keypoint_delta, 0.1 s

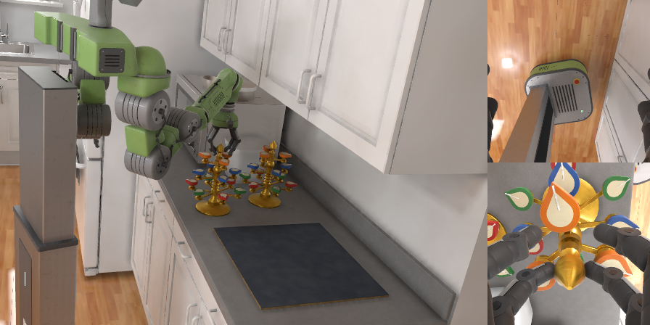R 3 649 1861, 1 100 0, -96 1 -27, 42, tips 18 -29 147, 18 29 147, -18 20 146, -18 -19 146. L -569 766 2068, 0 100 0, 92 0 39, 126, tips 18 74 147, 18 -74 147, -18 -74 147, -18 74 147. Base. Camera 893, 4 35 94, 99 -13 0

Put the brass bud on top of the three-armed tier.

R492500501503501464494500531i500500500m500483494r500516494 L500500500 B500500500
